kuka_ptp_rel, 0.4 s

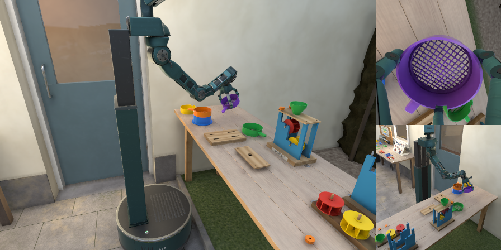R joints -10 40 81 40 -112 70, 618 166 157, 43 12 -90, 60 -78 18, 125, tips 0 -71 154, 61 35 154, -62 36 154. Torso joints 655. Base. Camera -138 -1206 632, 28 87 -40, 95 -30 1

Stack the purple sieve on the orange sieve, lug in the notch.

PTP_REL {A1 -1.23, A2 -7.23, A3 15.36, A4 7.25, A5 0.41, A6 36.85}
GRIP(110.4)
SET_index({index_x 0.0, index_y -1.0, index_z 0.0})
SET_middle({middle_x -1.0, middle_y -1.0, middle_z 0.0})
